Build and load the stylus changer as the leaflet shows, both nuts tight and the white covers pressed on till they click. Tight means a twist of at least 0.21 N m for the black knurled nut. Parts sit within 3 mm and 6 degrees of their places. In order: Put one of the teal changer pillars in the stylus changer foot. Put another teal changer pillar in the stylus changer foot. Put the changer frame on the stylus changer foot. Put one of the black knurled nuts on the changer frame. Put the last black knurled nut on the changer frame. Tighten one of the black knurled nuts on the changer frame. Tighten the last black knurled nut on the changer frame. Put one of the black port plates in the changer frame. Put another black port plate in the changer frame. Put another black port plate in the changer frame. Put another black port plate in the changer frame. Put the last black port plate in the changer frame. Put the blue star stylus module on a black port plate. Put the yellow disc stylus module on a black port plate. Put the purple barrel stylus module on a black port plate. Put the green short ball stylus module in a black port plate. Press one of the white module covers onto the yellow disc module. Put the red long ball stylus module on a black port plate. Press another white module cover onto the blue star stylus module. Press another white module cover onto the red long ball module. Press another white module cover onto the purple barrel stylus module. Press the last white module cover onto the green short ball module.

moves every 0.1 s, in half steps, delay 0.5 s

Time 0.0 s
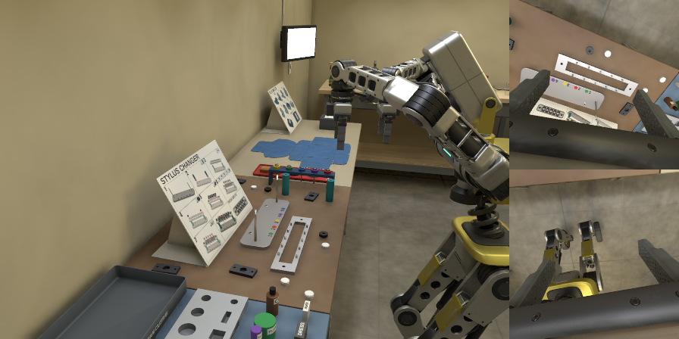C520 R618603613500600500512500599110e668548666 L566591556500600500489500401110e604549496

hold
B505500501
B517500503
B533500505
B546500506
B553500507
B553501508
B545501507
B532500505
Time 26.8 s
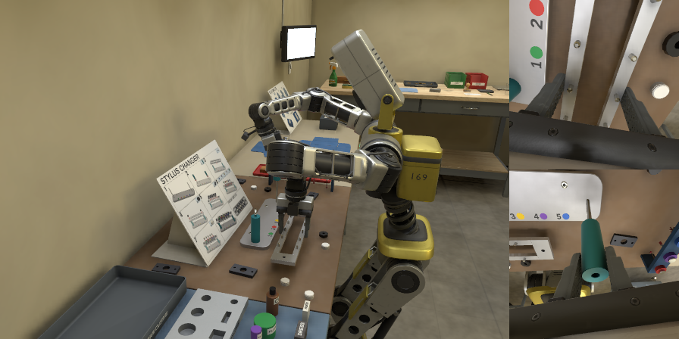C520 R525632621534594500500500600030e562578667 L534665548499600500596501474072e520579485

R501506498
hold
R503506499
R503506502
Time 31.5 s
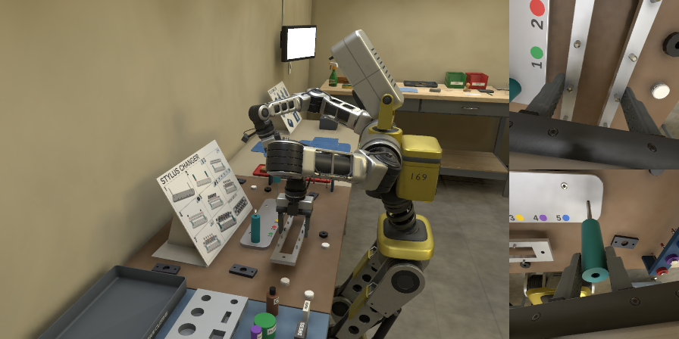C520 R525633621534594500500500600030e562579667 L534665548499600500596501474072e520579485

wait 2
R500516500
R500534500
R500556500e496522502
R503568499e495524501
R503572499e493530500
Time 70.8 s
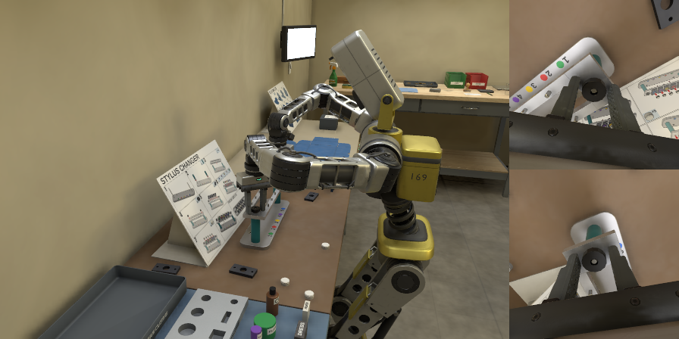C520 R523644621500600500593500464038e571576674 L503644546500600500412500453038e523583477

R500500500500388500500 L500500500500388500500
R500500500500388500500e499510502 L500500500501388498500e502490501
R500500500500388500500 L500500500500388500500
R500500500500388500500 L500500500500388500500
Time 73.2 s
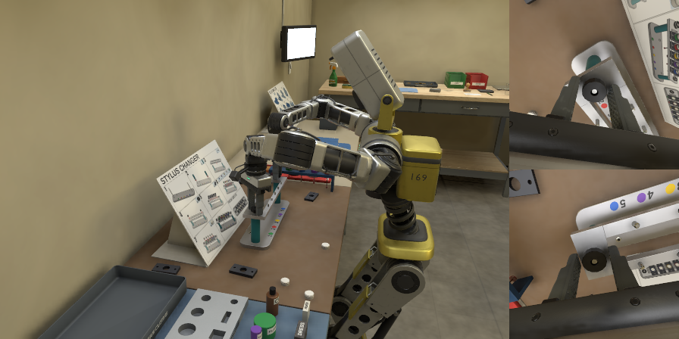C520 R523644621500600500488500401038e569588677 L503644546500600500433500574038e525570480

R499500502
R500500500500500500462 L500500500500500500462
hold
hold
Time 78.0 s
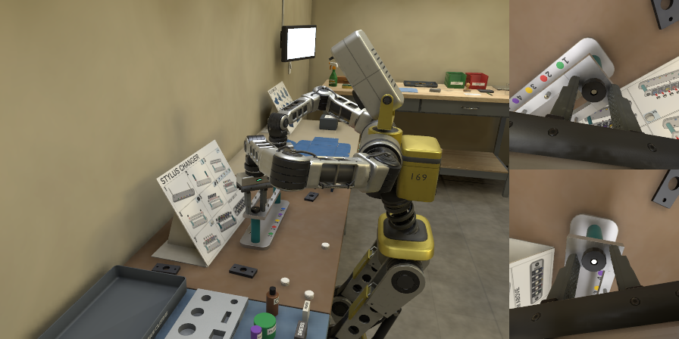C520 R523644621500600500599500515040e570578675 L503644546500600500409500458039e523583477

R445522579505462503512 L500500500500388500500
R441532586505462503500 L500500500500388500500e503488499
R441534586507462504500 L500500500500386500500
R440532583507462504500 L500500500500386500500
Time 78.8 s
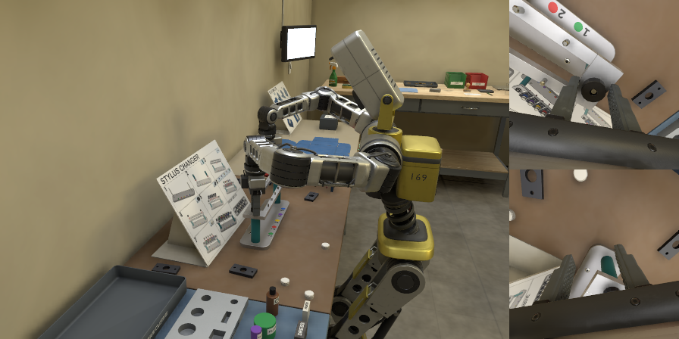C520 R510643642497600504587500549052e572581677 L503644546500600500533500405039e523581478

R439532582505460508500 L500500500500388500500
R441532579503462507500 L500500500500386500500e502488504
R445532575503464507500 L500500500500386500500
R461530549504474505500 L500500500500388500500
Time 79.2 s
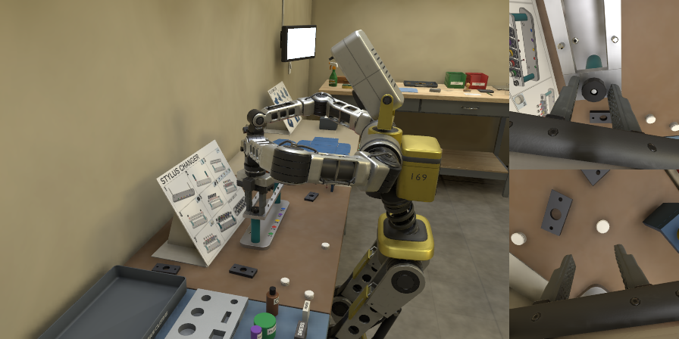C520 R497650660492599507570500571052e569587676 L503644546500600500592500461039e523578478

R479530523502484504500 L500500500500388500500
R490518505502492504500 L500500500499388502500e501486505
L500500500500388500500
L502500501500388500500e503482507
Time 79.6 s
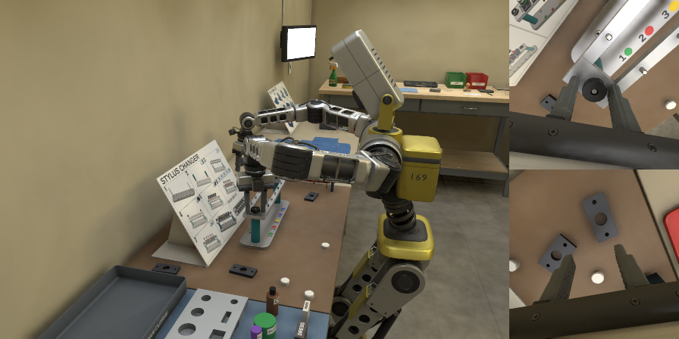C520 R485657678487599506548501588052e562595671 L503644546500600500591500542039e524577478

R500500500500500500500 L500500500500386500500
L500500500500388500500
L500500500500388500500
L500500500500388500500e505482508
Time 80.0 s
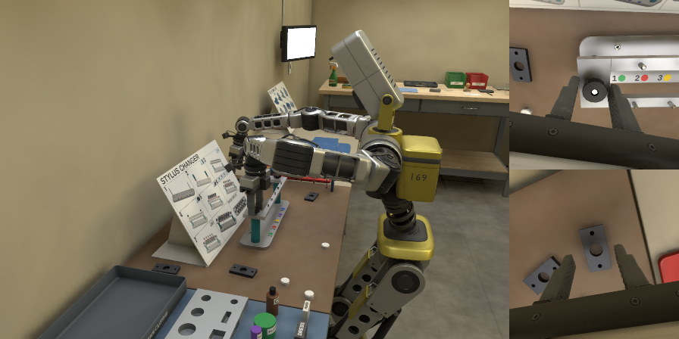C520 R481662683484598507538500592052e560598669 L503644546500600500530500595039e524574479

L500500500500388500500
L500498500500388500500
L500500500501394498500
L500500500500432500500
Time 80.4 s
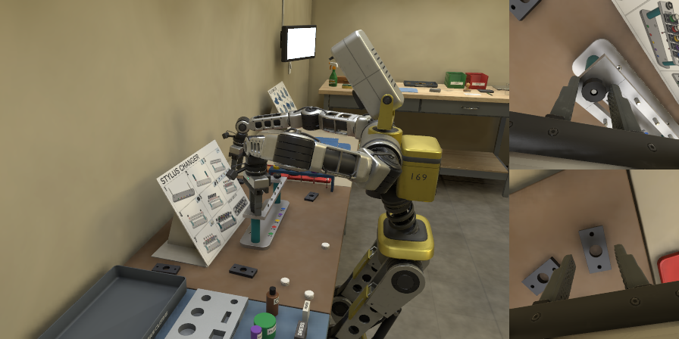C520 R481662683484598507538500592052e560598669 L503644546500600500450500586039e525572480

hold
hold
hold
R500520500e495506497 L500500500500500500461
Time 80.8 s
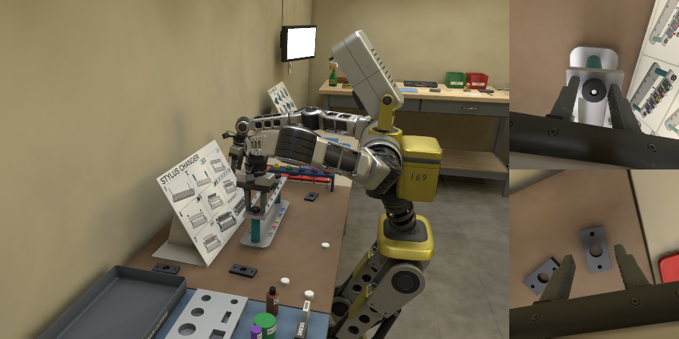C520 R481662683484598507538500592052e560598669 L503644546500600500402500521039e526568481

R500540500e492514493
R500550500
R498546499
R500532500
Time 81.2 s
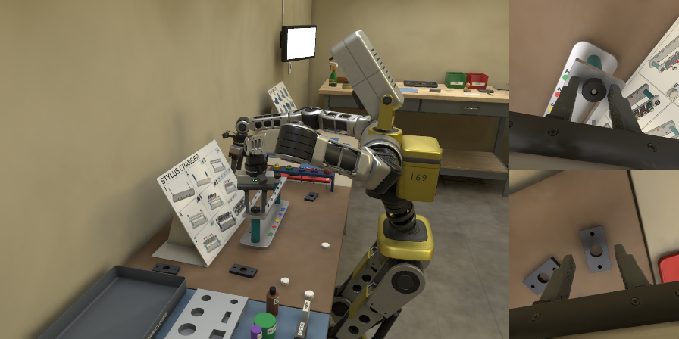C520 R481662683484598507538500592052e560598669 L503644546500600500400500501039e526568481

R500514500
R500504500
hold
hold
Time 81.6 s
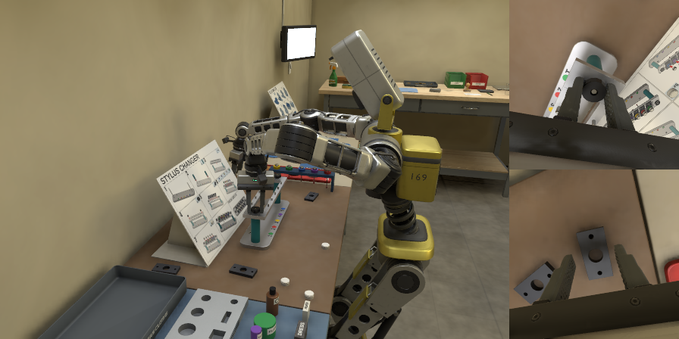C520 R481670683484599507538500592052e559602667 L503644546500600500400500501028e526568481

R500500500500498500460
R500500500500498500460
R500500500500500500463
hold
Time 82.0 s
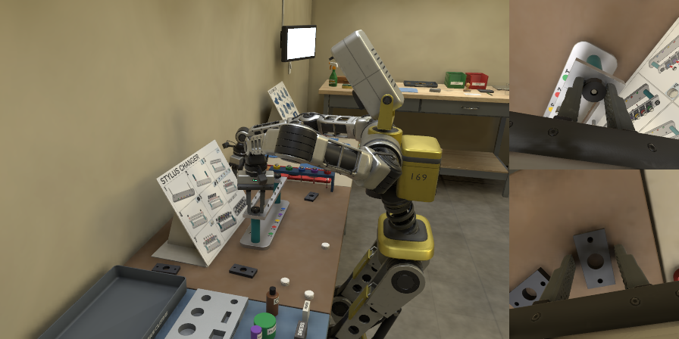C520 R481673683484598507538500592052e559604667 L503644546500600500400500501028e526568481

L500500500501508498500
L500500500501546498500
L500500500500584500500e497510498
L500500500500604500500
L500500500500608500500
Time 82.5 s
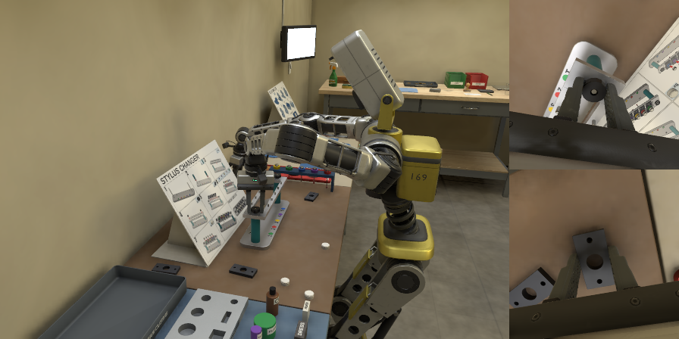C520 R481673683484598507538500593037e559604667 L503644546500600500400500501028e526568481

L500500500500608500500
R500498500 L500500500500608500500e498508499
R500484500 L500500500500608500500
R499470502 L500500500500608500500
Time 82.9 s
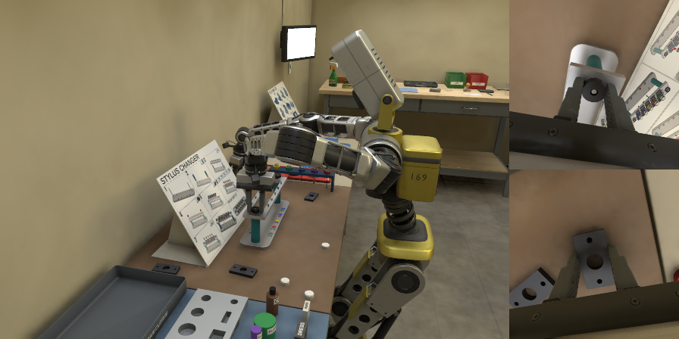C520 R481673683484598507538500593037e559604667 L503644546500600500409500542028e525570480

R500462500 L500500500500608500500
R502466501 L500500500500608500500
R502478501 L500500500500608500500e498506499
L500500500500608500500
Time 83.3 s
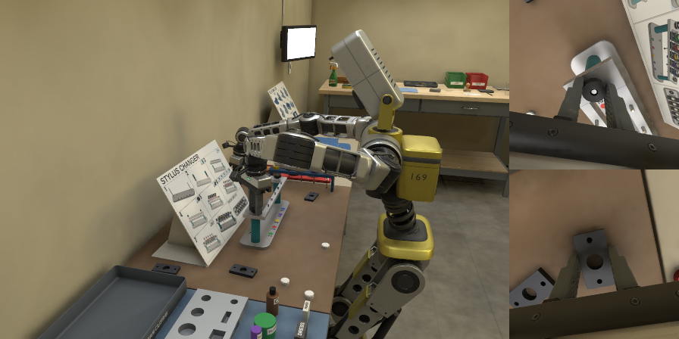C520 R481673683484598507538500593037e559603667 L503644546500600500467500594028e525573479

R498498499 L500500500500608500500
L500500500500608500500
L500498500500610500500e499506497
L500498500500610500500
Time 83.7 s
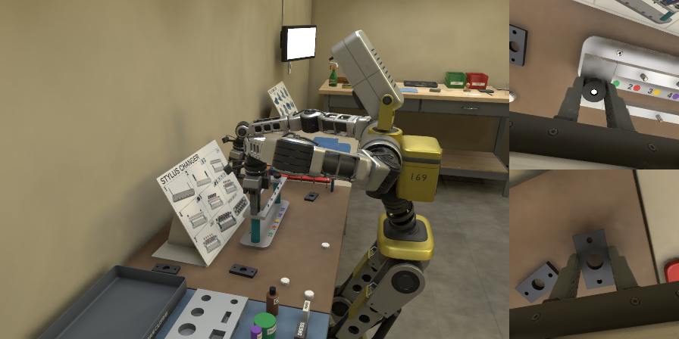C520 R481665683484598507538500593037e560600668 L503644546500600500545500589028e524575479

L500498500500608500500
L500498500500608500500
L500498500500608500500e499504497
L500498500500608500500
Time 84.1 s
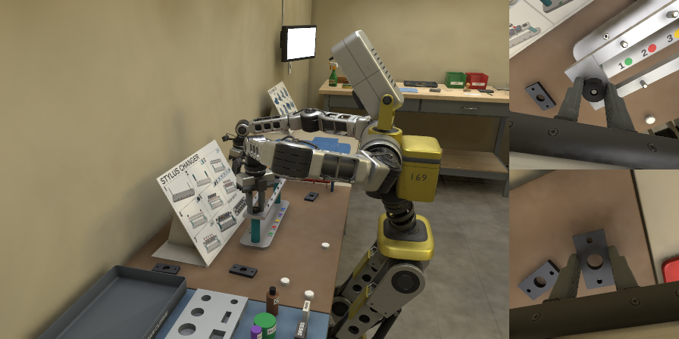C520 R480665683484598507538500593037e560600668 L503644546500600500595500530028e524578478

L500498500500608500500
L500498500500608500500
L500498500500608500500e500502500
L500498500500608500500
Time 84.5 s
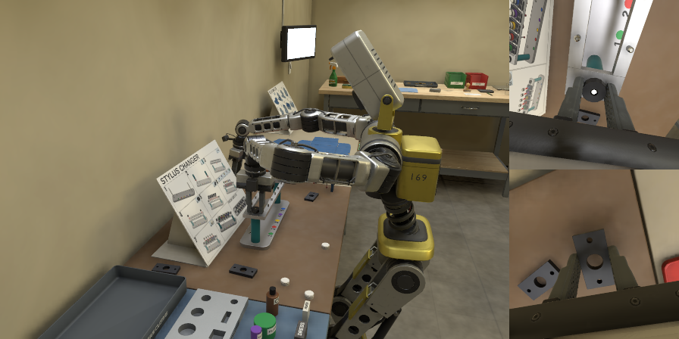C520 R480665683484598507538500593037e560600668 L503644546500600500588500452028e523580478

L500498500501608498500
L500498500500610500500
L500498500500610500500e499502502
L500498500500602500500
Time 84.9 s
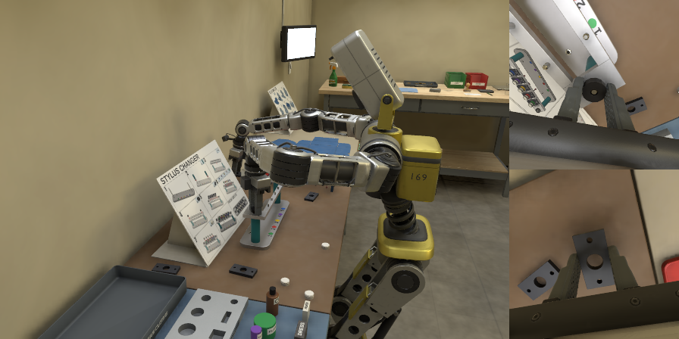C520 R480665683484598507538500593037e560600668 L503644546500600500527500404028e523581478

L500498500500566500500
L500498500500528500500
hold
hold
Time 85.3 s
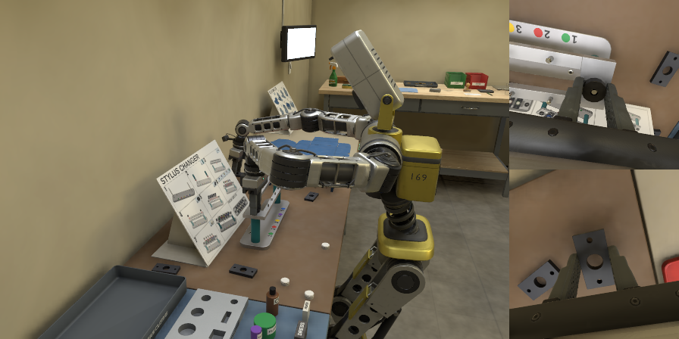C520 R480665683484598507538500593037e560600668 L503644546500600500450500413028e523583477

hold
hold
L501498498
hold
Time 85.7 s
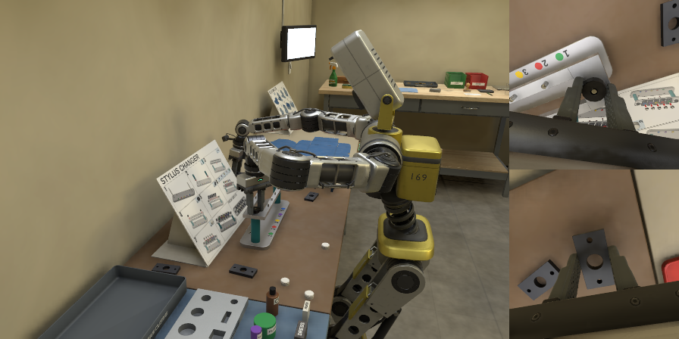C520 R480665683484598507538500593037e560600668 L503644546500600500421500439029e523583477

hold
L501498498500500500510
L501498498500500500509
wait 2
L500500500500478500500
L500500500500438500500
L500500500500408500500
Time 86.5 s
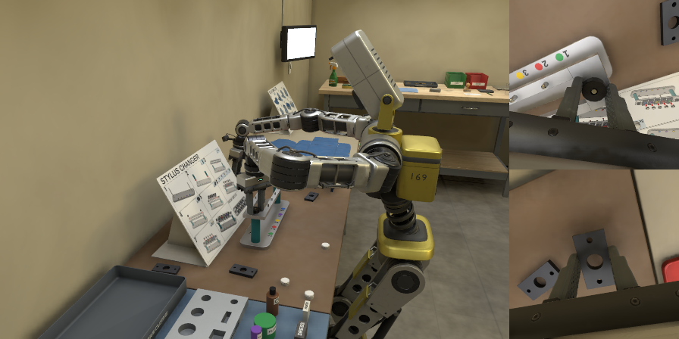C520 R480665683484598507538500593037e560600668 L503644546500600500421500439038e523583477

L500500500500398500500e501490503
L500500500500398500500
L500500500500398500500
L500500500500398500500e502490501
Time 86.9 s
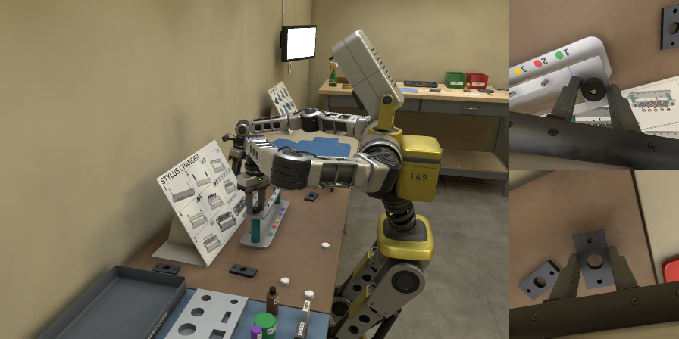C520 R480665683484598507538500593037e560600668 L503644546500600500435500424038e523583477

L500500500500396500500
L502500501500420500500
L500500500500460500500
L500500500
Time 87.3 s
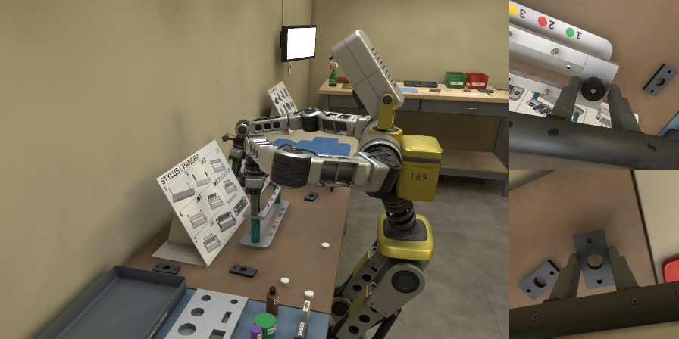C520 R481665683484598507538500593037e560599668 L503644546500600500505500400038e523582477

hold
L500500500500502500462
hold
hold
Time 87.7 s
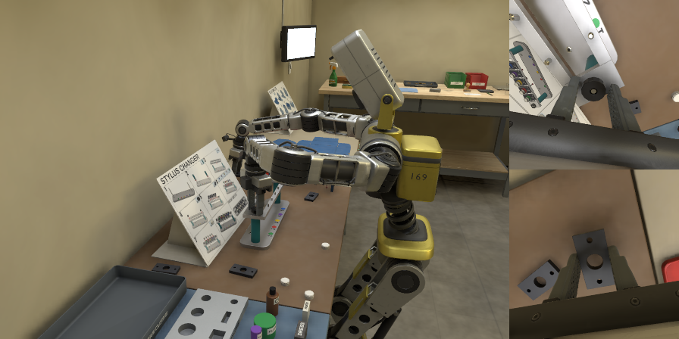C520 R480665683484598507538500593037e560599668 L503644546500600500557500418038e523580478

hold
L501500498500520500500
L501500498500558500500
L503500499500564500500
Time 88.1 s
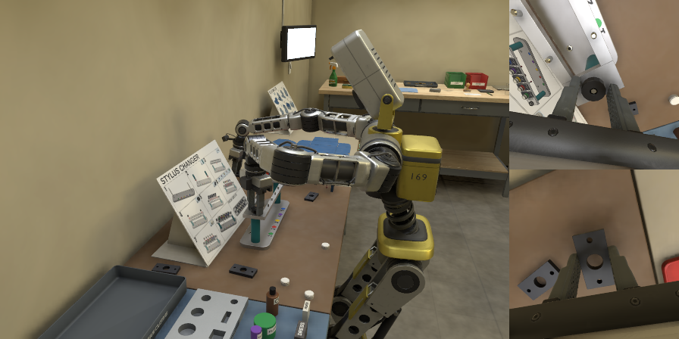C520 R480665683484598507538500593037e560599668 L503644546500600500557500418029e523580478

L503500499500538500500
hold
hold
R507492485 L501500498498504499511
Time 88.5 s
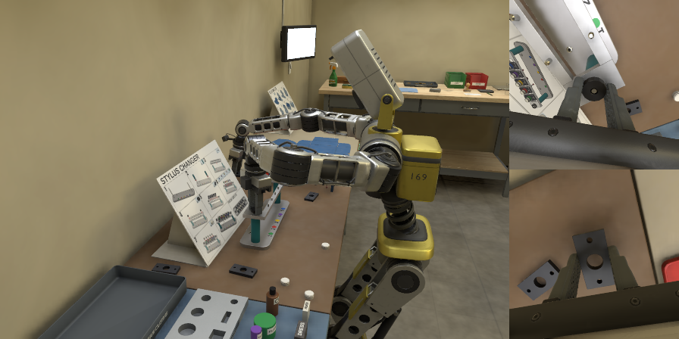C520 R480665683484598507538500593037e560599668 L503644546500600500541500409029e523581477

R513484468
R518470443500498500500 L500500500500502500500
R525462424e524460522
R529454410498496499500e520456517 Le502492501
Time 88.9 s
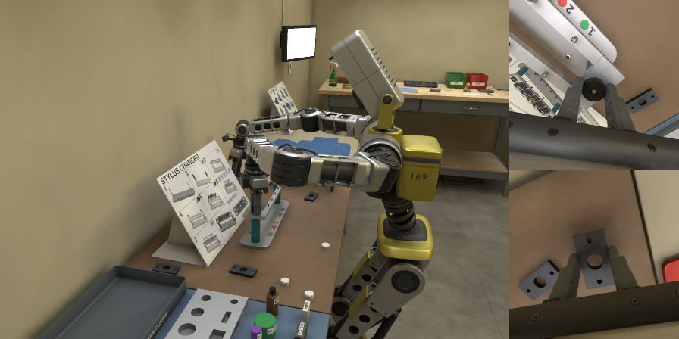C520 R480665683484598507538500593037e560599668 L503644546500600500527500404029e523582477

R531454407498496499500e515460509 L500496500
R532452405498496499500 L500482500
R532454405 L499470495500496500500
R530454404501496498500 L493472473500482500500
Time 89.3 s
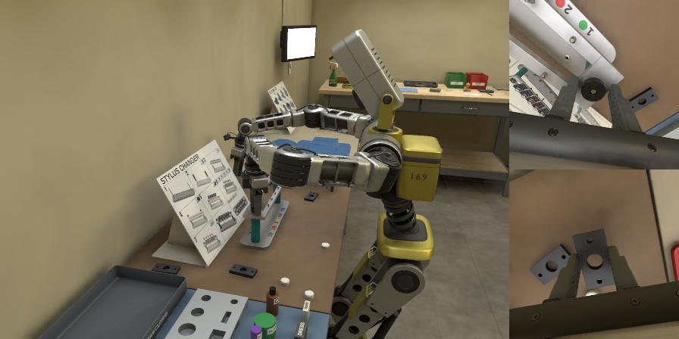C520 R484659672483598507537500593037e564594673 L503644546500600500525500403040e523582477

R530458404 L488482446500470500540
R531464402498496499500 L484492430500464500540
R532468400498496499500e485468475 L485498425500462500540
R533472399 L484508430500460500512
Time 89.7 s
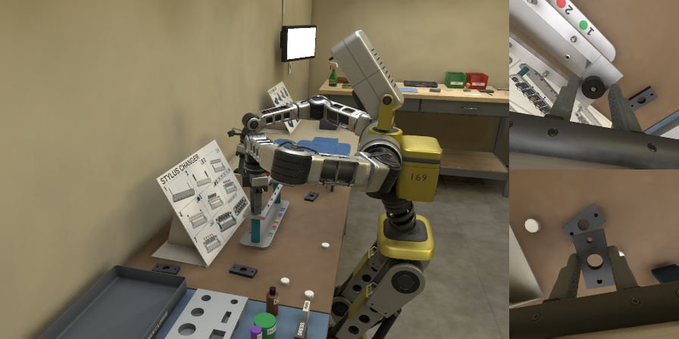C520 R491649651483598506534500594037e567586674 L503641546500600500526500404040e524580477

R532474398500498500500 L485518432500460500500
R532480398500496500500 L486530435500462500500
R533484399498496499500 L486538438498462499500
R534484397498496499500 L487546441498462499500e527516472
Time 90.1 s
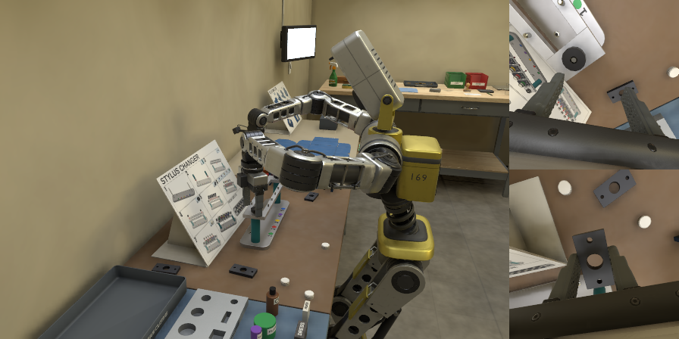C520 R497641630483598505532500595037e564580670 L500638533500600500549500413085e530581467

R532484398500496500500 L488550446500462500500
R531488399500496500500e473480437 L490556454499462502500
R530496408e476484439 L491564464499464502500
R519512441498498499500 L496558479500472500500
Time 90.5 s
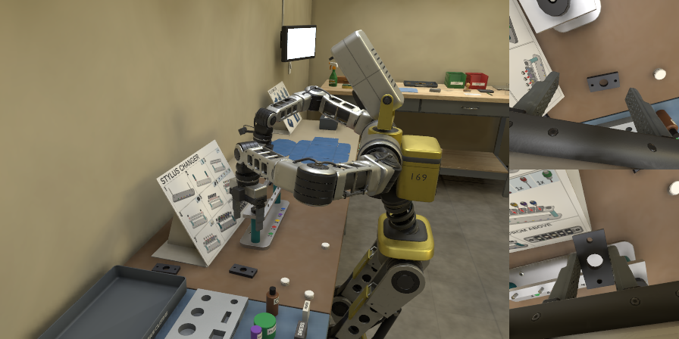C520 R504637608483598505529500596037e559576661 L497644519500600500572500431088e537586459

R507526476 L498542492500482500500
R501522498 L498522499
hold
R500500500
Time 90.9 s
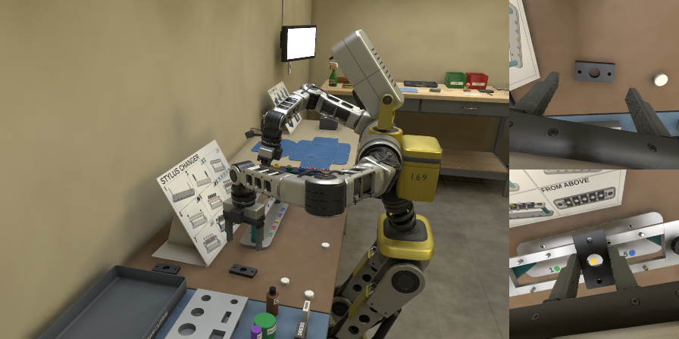C520 R511634587483598505527500596037e553572648 L494656509500600500589500454088e541590454

hold
L502500501
R504500500 L505500499 B502500500
R511500497 L512500496 B505500500
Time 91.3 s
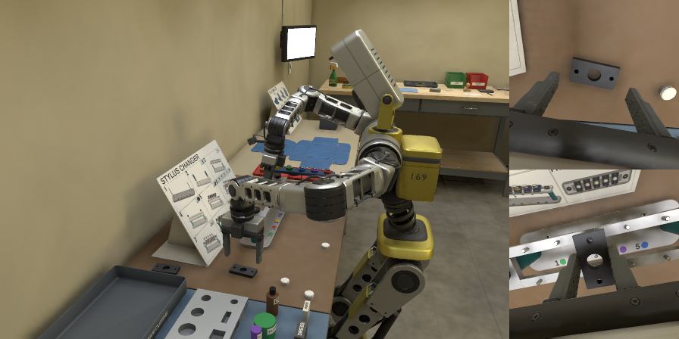C520 R512638584484599504527500596037e551573646 L494662507500600500592500461088e540592454

R516500496 L518500494 B509500500
R520500494 L519500495 B511500500
R520500494 L519500495 B511500500
R518500494 L518500494 B509500500
R511500497 L512500496 B506500500
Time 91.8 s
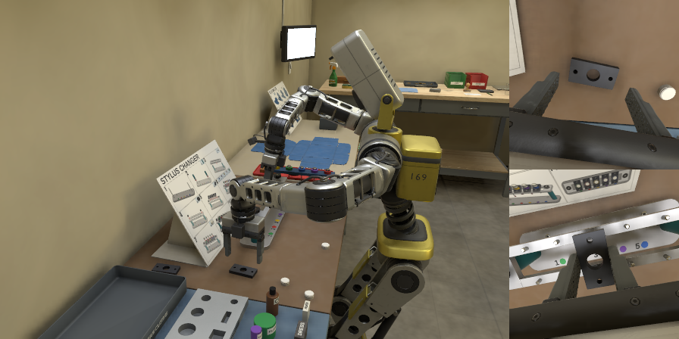C520 R512638584483599504527500596037e550573647 L495662507500600500592500461088e541592454

R505500499
hold
hold
hold
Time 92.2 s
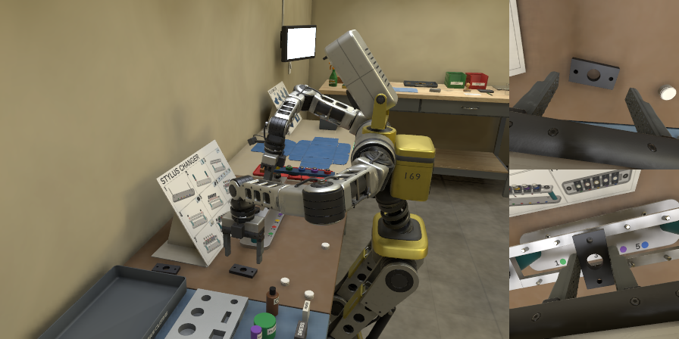C520 R512638584483599504527500596037e546572648 L494662507500600500592500461088e539593453

L500500500
hold
hold
R497508501 L500520500
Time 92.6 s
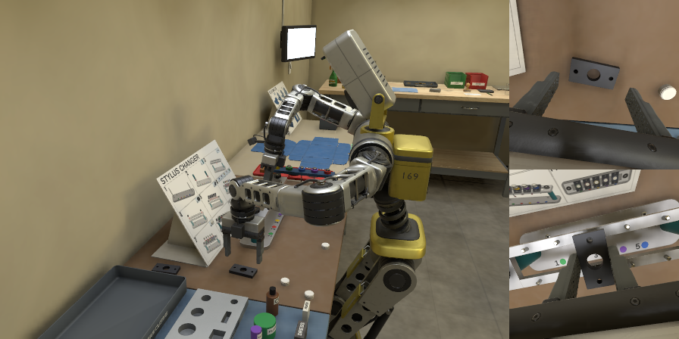C520 R512638584483599504527500596037e546572648 L494662507500600500592500461088e539593453

R497518501 L497540501500498500500
R497528501502500501500 L497550501
R499530502 L500544500
R500520500 L502530501
L500516500
hold
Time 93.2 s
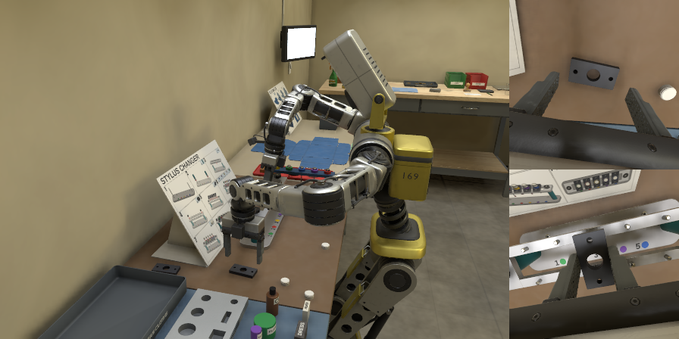C520 R512639584483599504527500596037e546573648 L494665507500600500592500461088e538594453

hold
L500500500500500500460
L500500500500500500460
L500500500500500500460
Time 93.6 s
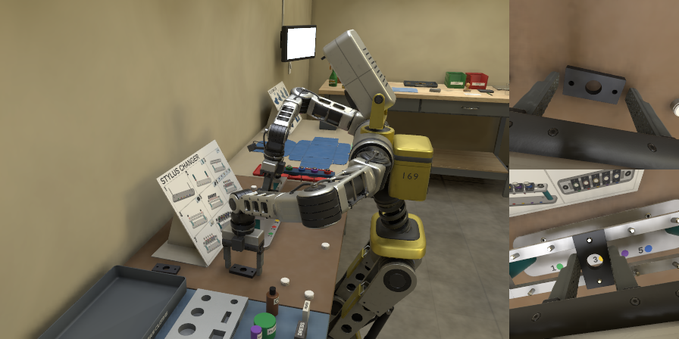C520 R512644584483598505527500596037e545575648 L494673507500600500592500462088e537595454

L500500500500500500490
L500498500500500500490
L500484500500500500490
L500470500
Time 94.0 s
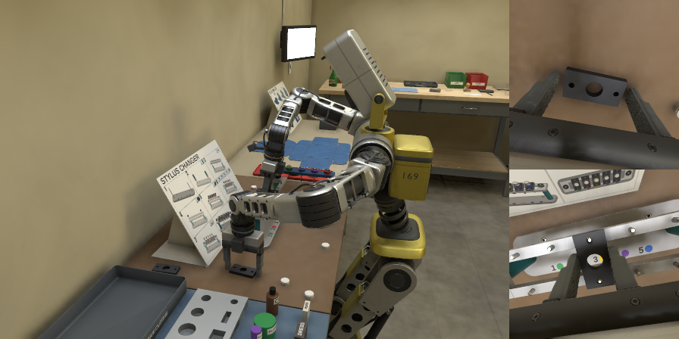C520 R512644584483598505527500596037e545575648 L494673507500600500592500462075e537595454

L500462500
L500464500
L500478500
hold
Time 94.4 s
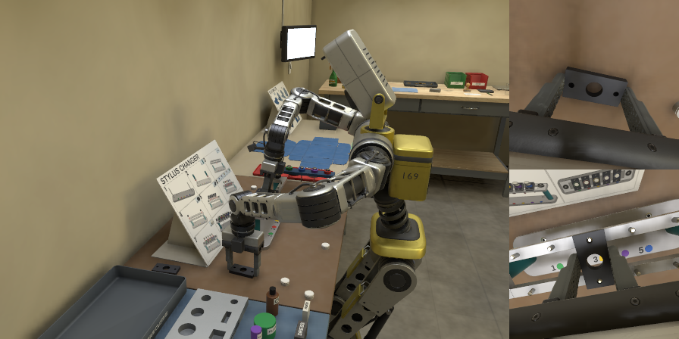C520 R512644584483598505527500596037e545575648 L494672507500600500592500462073e537595454

hold
hold
hold
hold
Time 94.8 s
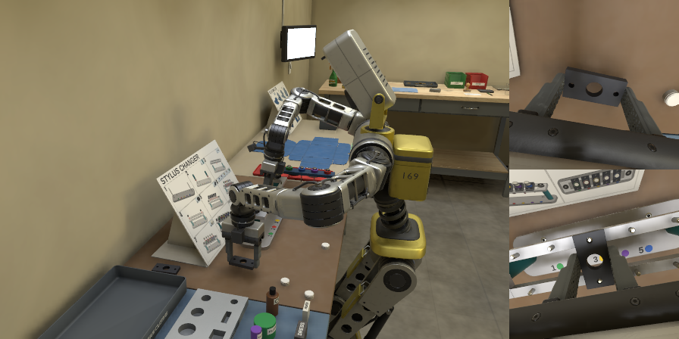C520 R512644584483598505527500596037e545575648 L494665507500600500592500462073e539594453

L500502500
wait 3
R500502500500500500510 L499494502500494500500
R500502500500500500506 L499486502500486500500
L501474503500476500500
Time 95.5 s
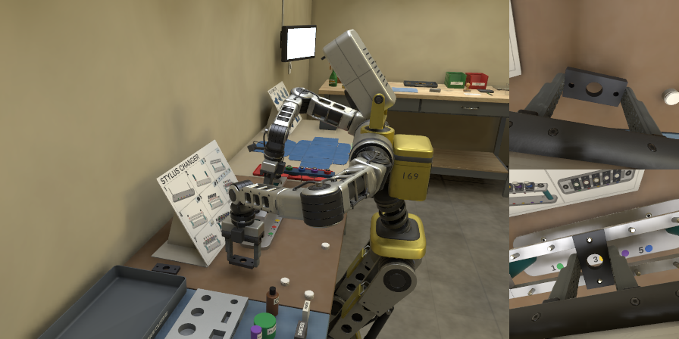C520 R512644584483598505527500596037e545575648 L494666507500600500592500462073e539594453

L502466504500468500500
L502464508500464500500
R500496500 L503466511500462500500
R500484500 L503470514500460500500
R504470505499500497500 L503474514500460500500e494486506
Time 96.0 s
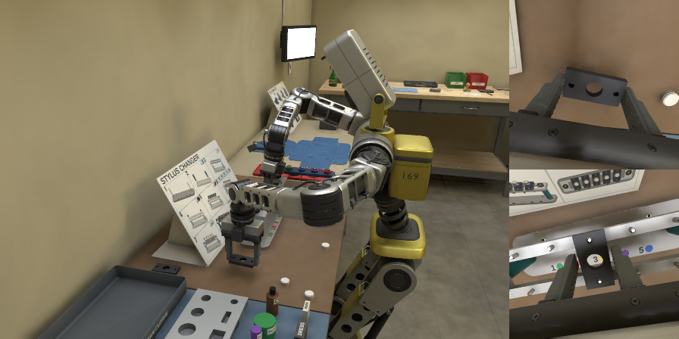C520 R512644584483598505527500596043e545575648 L494664507500600500595500468073e539594453

R524466526499502495500 L503476514500462500500
R543472552496506491540 L502478515500462500500
R559486569496508488540e543492573 L503480518500462500500
R568500576497506486524e550498579 L505482519500462500500
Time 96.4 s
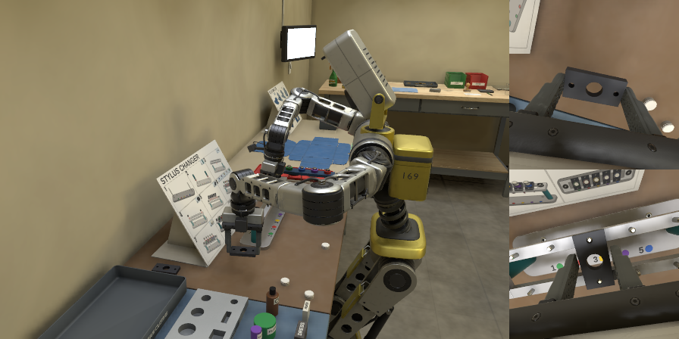C520 R512644584483598505527500596043e545575648 L495656509500600500600500495073e539592453

R572510579497506486500 L505482519500462500500
R571516580497506486500 L504482521500462500500
R569524579497508486500 L505484522500462500500
R568530576496508488500 L507484523500462500500
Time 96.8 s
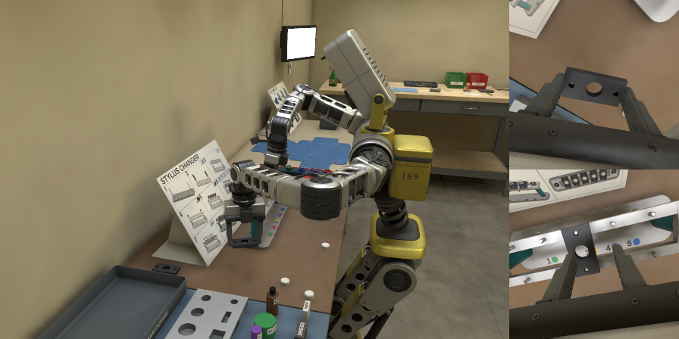C520 R518637591488599503529501596079e551573659 L495651512500600500597500525073e537590455

R568536574496506488500 L505482522500462500500
R566542573497506486500e581532559 L504482524500460500500
R564546572497506486500e587534553 L504484524500460500500
R561548570496506488500e591538546 L504484524500462500500
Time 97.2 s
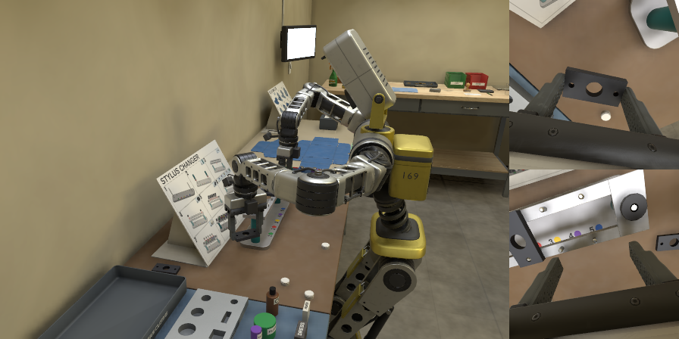C520 R533640608497600500534500594088e564576676 L496647517500600500586500551073e535588457

R560548567496508488500 L506484525500462500500
R554546561497506489500 L507484523500462500500e489482514
R538542542498504492500 L505486522500462500500e489484514
R520534521499502495500 L504488524500462500500e489486514
